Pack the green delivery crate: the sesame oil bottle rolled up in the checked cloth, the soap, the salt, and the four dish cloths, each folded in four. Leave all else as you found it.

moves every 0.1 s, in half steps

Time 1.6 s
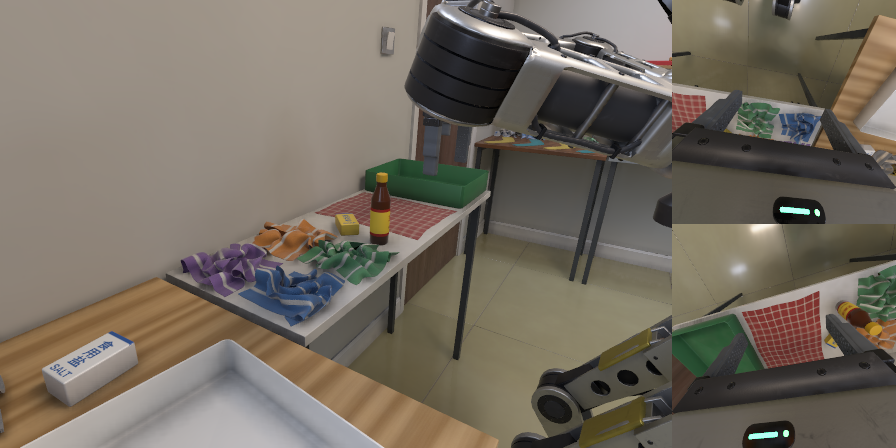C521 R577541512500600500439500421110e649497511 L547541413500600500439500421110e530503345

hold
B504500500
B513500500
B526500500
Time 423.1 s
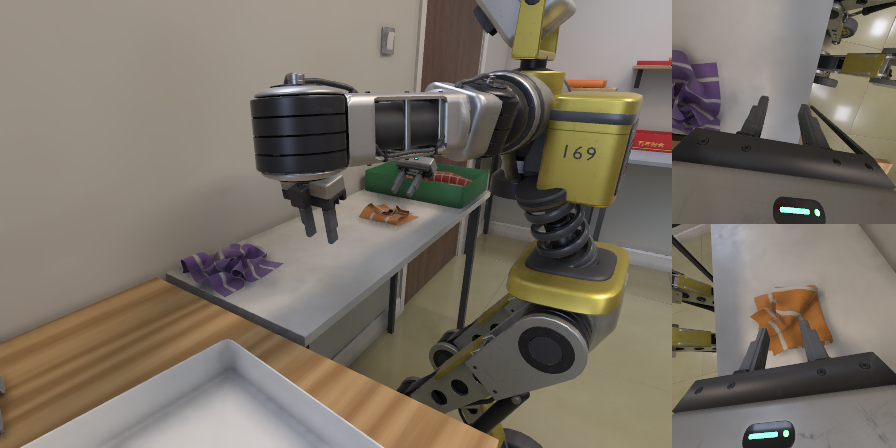C521 R551591543451565442424500565043e643534552 L496579428515597519579499439042e493518347

R500490503507500493500
hold
hold
R499498496504500496500
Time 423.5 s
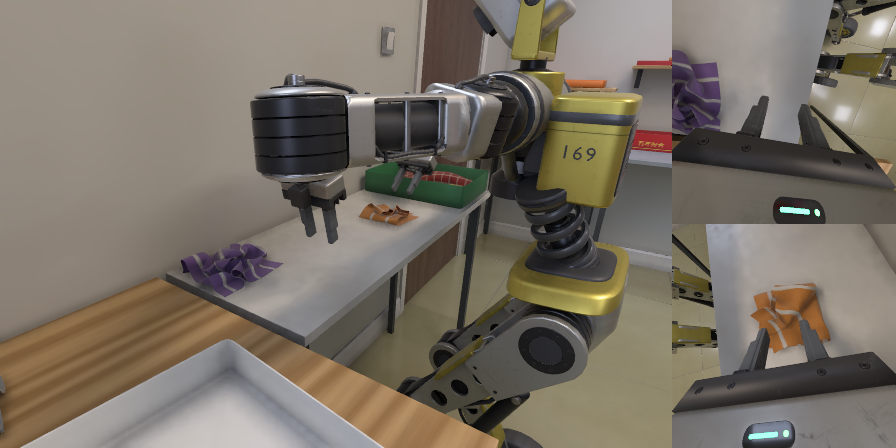C521 R551589544454570445424500565043e642532552 L496579428515597519579499439042e493518347

R495494491512498489500
R491492487519498483500
R488490484524500479500
R490490482528500478500
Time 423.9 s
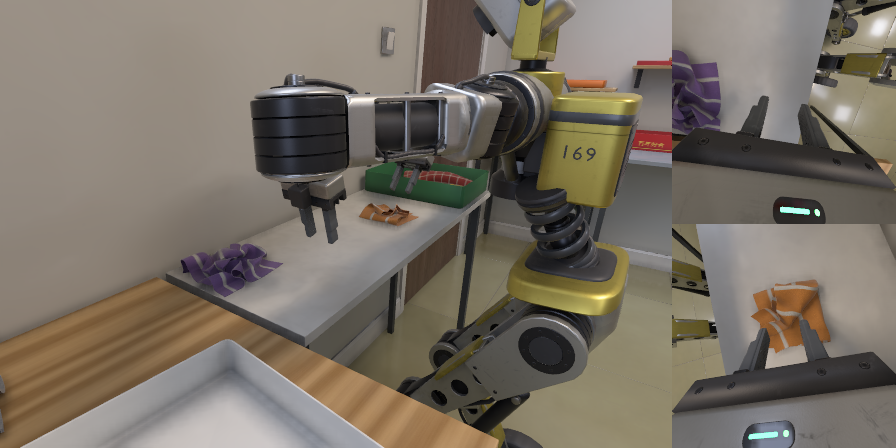C521 R549588541462581455423501564043e640531553 L496579428515597519579499439042e493518346

R490492482528498478500
R491494484527498476500
R490496485527500476497
R490496485528500478500
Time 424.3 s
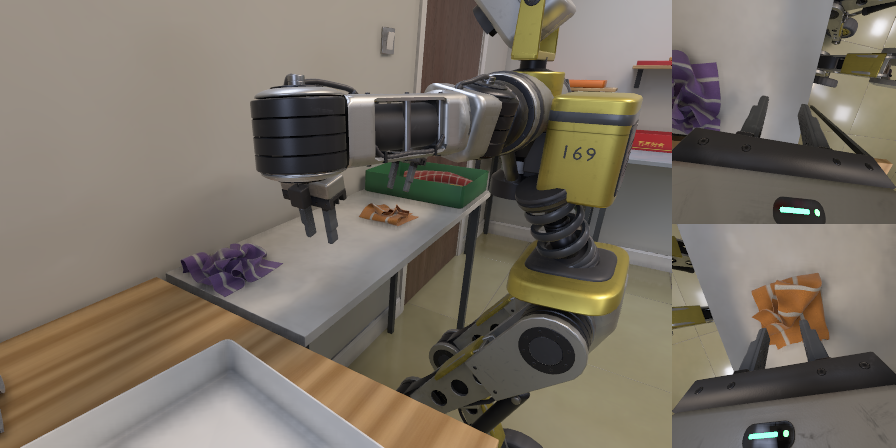C521 R547586538478594472423501564040e631530555 L496579428515597519579499439042e493518347

R491498484528500478500
R492500485527500479500
R492500485527500479500
R492502485528498478500
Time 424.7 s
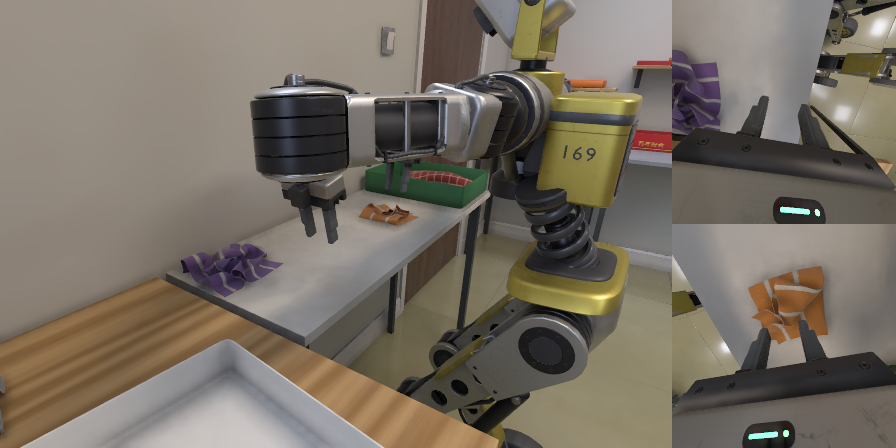C521 R545586535491599490423500564040e619530557 L496579428515597519579499439042e493518347

R491504484530498476500
R491508484530498476500
R493508483530498476500e419494487
R493510483528498475500e416494481
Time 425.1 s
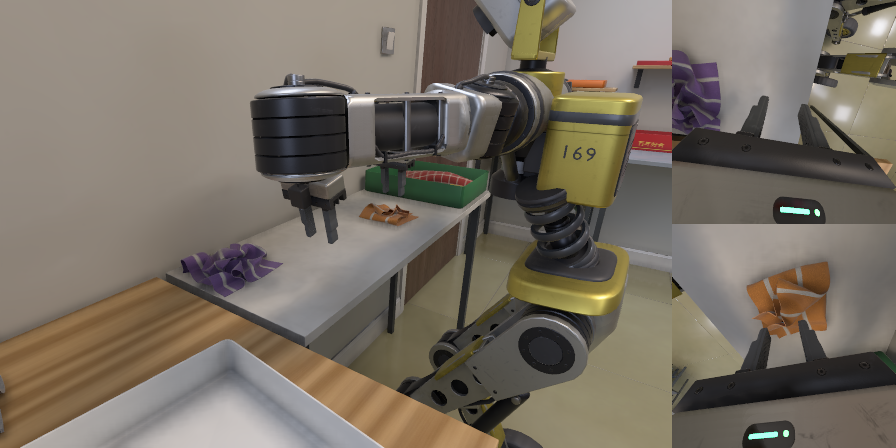C521 R543588531511598514422500563040e602529555 L496579428515597519579499439042e493518347

R492510485530498476500e418490477
R496512490528498478500e424482474
R498512494525498480500e435478475
R501518499522498483500e442476474
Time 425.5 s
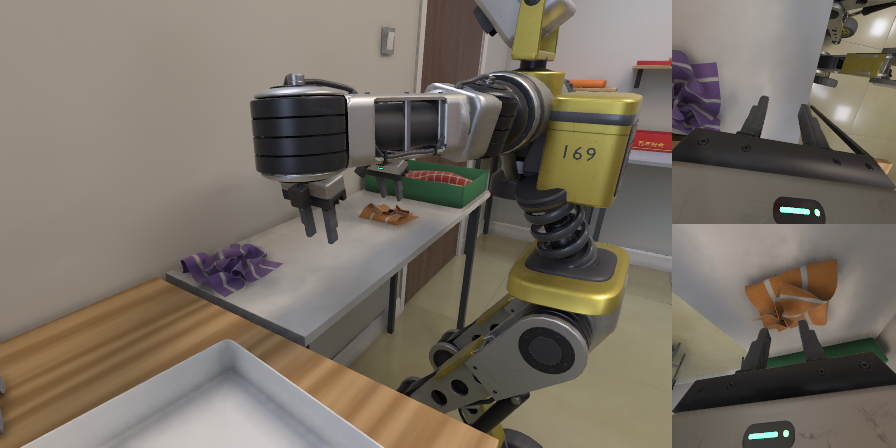C521 R542590529527590534421500562040e586526550 L496579428515597519579499439042e493518347

R505522506521498484500e452480476
R508522509515500487500e468494483
R508520509509500492500e484496491
R505514506504500496500
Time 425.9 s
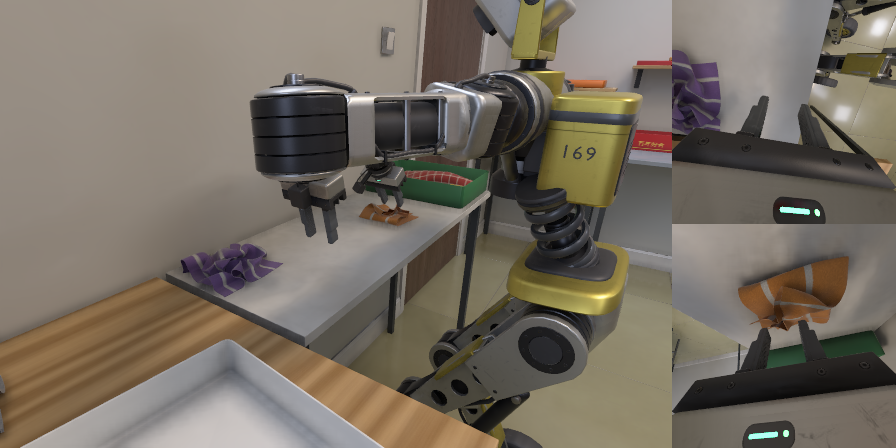C521 R544595531535583544421500561040e579524546 L496579428515597519579499439042e493518347

hold
R500502500
hold
hold
hold
